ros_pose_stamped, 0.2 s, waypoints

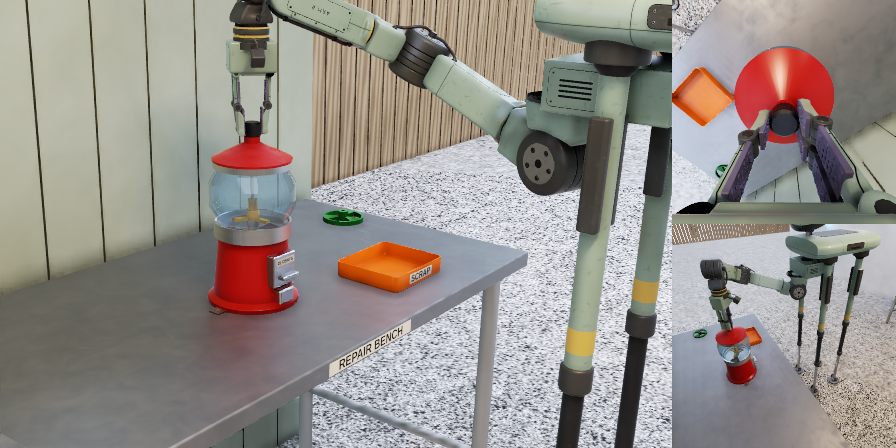R 718 228 335, 0 0 -100, 63 78 0, 29. Base. Camera -368 1381 645, 58 -75 -30, -79 -62 2
pose: {position: {x: 0.7177, y: 0.2279, z: 0.3353}, orientation: {x: 0.334, y: 0.943, z: -0.001, w: 0.002}}
gripper: {position: 0.0290}
base: {forward: 0.0000, left: 0.0000, turn_left: 0.000}

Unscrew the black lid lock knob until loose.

pose: {position: {x: 0.7191, y: 0.2295, z: 0.3353}, orientation: {x: 0.078, y: 0.997, z: -0.001, w: 0.002}}
gripper: {position: 0.0004}
base: {forward: -0.0001, left: -0.0001, turn_left: 0.000}
